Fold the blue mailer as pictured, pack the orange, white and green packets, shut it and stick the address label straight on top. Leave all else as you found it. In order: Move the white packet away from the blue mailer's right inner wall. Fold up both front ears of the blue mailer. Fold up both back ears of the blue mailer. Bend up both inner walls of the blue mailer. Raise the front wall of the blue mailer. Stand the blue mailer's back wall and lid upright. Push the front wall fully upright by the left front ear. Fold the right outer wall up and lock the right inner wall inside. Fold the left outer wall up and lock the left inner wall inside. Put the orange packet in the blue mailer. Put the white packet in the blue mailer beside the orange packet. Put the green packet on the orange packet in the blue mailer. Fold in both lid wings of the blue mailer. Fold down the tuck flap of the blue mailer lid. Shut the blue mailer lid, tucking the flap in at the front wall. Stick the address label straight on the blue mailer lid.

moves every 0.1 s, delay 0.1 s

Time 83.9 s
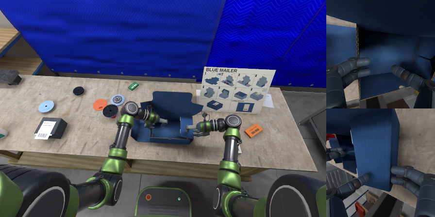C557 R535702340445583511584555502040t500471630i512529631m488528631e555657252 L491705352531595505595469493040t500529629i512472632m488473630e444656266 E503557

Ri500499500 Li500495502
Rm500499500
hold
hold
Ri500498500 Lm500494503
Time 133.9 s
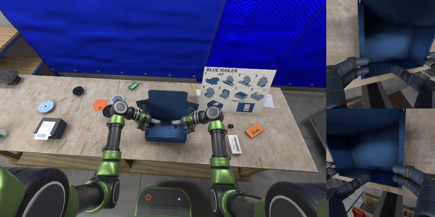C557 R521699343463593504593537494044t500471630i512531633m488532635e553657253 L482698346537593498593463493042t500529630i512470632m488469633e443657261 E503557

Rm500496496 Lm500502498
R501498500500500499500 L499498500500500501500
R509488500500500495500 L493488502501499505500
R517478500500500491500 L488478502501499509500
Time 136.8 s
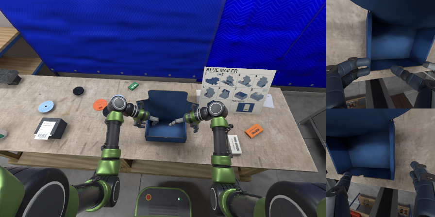C557 R526692343471596504595529493126t500428646i512571647m488571647e553657254 L478692347529596500595471493040t500529630i512472631m488472631e443657262 E503557

R569509501514518496500t500511500i500489500m500489500 L465490484514499503500
R578509501514521495500t500511500i500488500m500488500 L460488481517499503500
R581510501513522493500t500511500i500489500m500489500 L458488481517499503500
R583510503511522492500t500506501i500495501m500495501 L457488481517499503500
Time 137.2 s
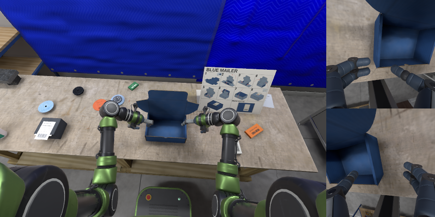C557 R546695344476595522594528480095t500443646i512555647m488555647e553657245 L467689343527595514596474490040t500529630i512472631m488472631e442657251 E503557

R583511503508522491500t500501500i500498500m500498500 L457489482517499503500
R583511504506523490500t500504500i500496500m500496500 L459489483516499503500
R583511504503523490500t500516499i500487500m500487500 L471492487512499503500
R583511504501523491500t500500499i500499500m500499500 L483495492
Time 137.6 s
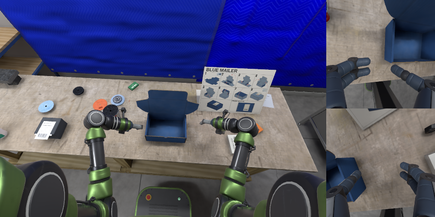C557 R572698346491594534589523461084t500449646i512549647m488550647e553657244 L454686338524592531597479487040t500529630i512472631m488472631e445657241 E503557

R583510504499523492500t500498500
R583510505497523493500t500493500
R583510505495523494500
R584510505493523495500
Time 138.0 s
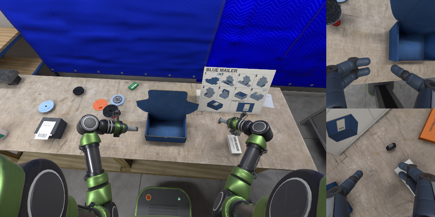C557 R597702348506594533579516440082t500450646i512549647m488549647e558657250 L451685337523591535597481486040t500529630i512472631m488472631e445657239 E503557

R583510505491523497500
R583509505489522499500
R583509506487522501500
R579508505486520502500
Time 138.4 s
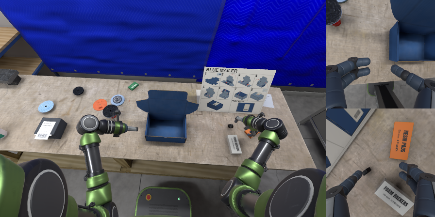C557 R623705349515597521563507422083t500449646i512549647m488549647e570654261 L451685337523591535597481486040t500529630i512472631m488472631e445657239 E503557

R559505504489515502500
hold
hold
hold
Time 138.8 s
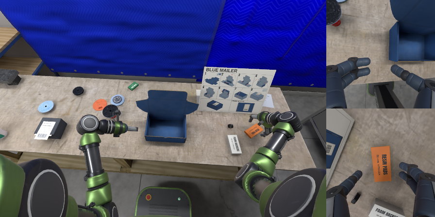C557 R640708350515599508550500414083t500449646i512549647m488549647e579650269 L451685337523591535597481486040t500529630i512472631m488472631e445657239 E503557

R499498498500501499500
hold
hold
R499511499t500503500i500496500m500497500
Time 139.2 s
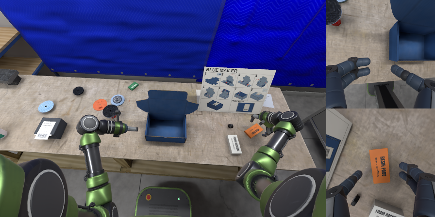C557 R641707350515599507549499413083t500449646i512549647m488549647e580649270 L451685337523591535597481486040t500529630i512472631m488472631e445657239 E503557

R499521499t500504500m500496500
R498526498i500496500
R498525499t500504500i500496500m500496500
R499521499t500504500i500496500m500496500
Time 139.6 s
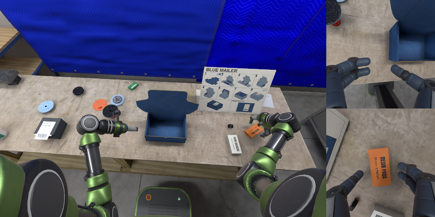C557 R641713350515599507549499413076t500453646i512546647m488546647e580649270 L451685337523591535597481486040t500529630i512472631m488472631e445657239 E503557

R499518499t500504500i500495500m500496500
R499512499t500504500i500495500m500495500
Rt500505500i500495500m500495500
R499502499t500505500i500495500m500495500
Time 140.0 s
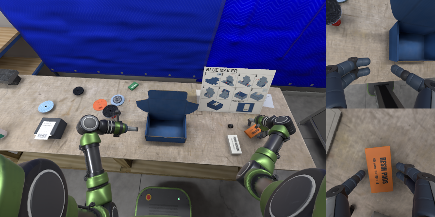C557 R641718349515599507549499413068t500457646i512541647m488542647e580649270 L451685337523591535597481486040t500529630i512472631m488472631e445657239 E503557

Rt500505500i500495500m500495500
Rt500505500i500495500m500495500
Rt500505500i500495500m500495500
Rt500505500i500495500m500495500
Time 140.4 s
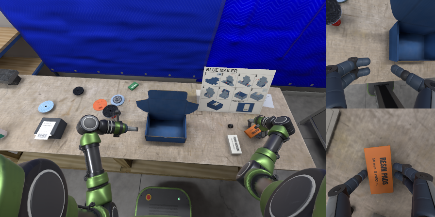C557 R641719350516599507549498413056t500463646i512535647m488538647e580649270 L451685337523591535597481486040t500529630i512472631m488472631e445657239 E503557

Rt500505500i500494500m500495500
Rt500500499i500499500m500495500
Rm500495500
Rm500495500
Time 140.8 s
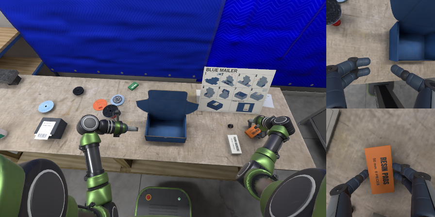C557 R641719350516599507549498413052t500465646i512533647m488535647e580649270 L451685337523591535597481486040t500529630i512472631m488472631e445657239 E503557

Rm500495499
Rm500495499
Rt500500501m500499500
Rt500504500i500496499m500498500
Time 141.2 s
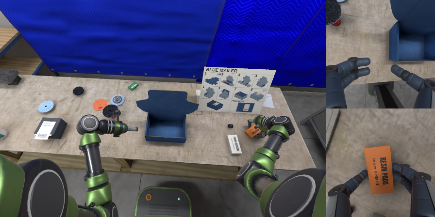C557 R641719350516599507549498413052t500464645i512533647m488533646e580649270 L451685337523591535597481486040t500529630i512472631m488472631e445657239 E503557

Rt500509499i500493499m500494500
Rt500512498i500491498m500492499
Ri500491498m500491498
Rt500511498i500490498m500490498
hold
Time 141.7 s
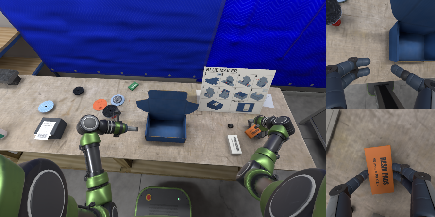C557 R641719350516599507549498413049t500466645i512532647m488533646e580649270 L451685337523591535597481486040t500529630i512472631m488472631e445657239 E503557

Ri500490498
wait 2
R500488499
R499474499
R496454499501499500500
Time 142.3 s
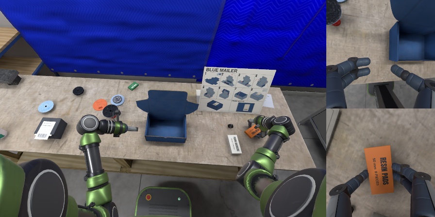C557 R641717349516599507549499413049t500466645i512532646m488532646e580649270 L451685337523591535597481486040t500529630i512472631m488472631e445657239 E503557

R489440496500498500500
R470440490500493500500
R451448485500489500500
R433461481500486500500
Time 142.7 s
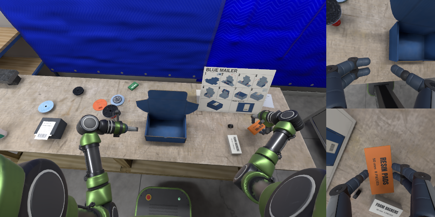C557 R634700348515598508553499415049t500466645i512532646m488532646e575652266 L451685337523591535597481486040t500529630i512472631m488472631e445657239 E503557

R424470481500484500500
R420476482500483500500
R418480484499482501500
R417483486499481501500
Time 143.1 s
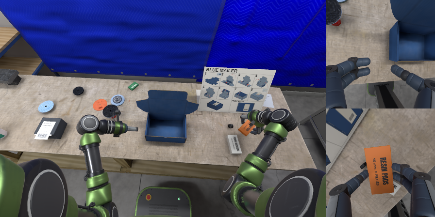C557 R614692343514598511565499424049t500466645i512532646m488532646e566655259 L451685337523591535597481486040t500529630i512472631m488472631e445657239 E503557

R416485489499481501500
R415488491500481501500
R414490493500481501500
R414493496500481501500
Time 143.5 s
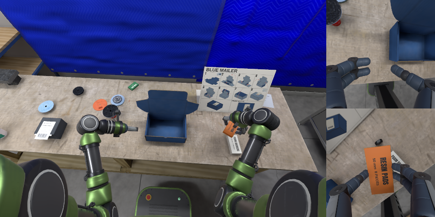C557 R589687341512598513579498439049t500466645i512532646m488532646e557657251 L451685337523591535597481486040t500529630i512472631m488472631e445657239 E503557

R414495498500481501500
R414498502500481501500
R414500504500481501500
R414503507500481501500
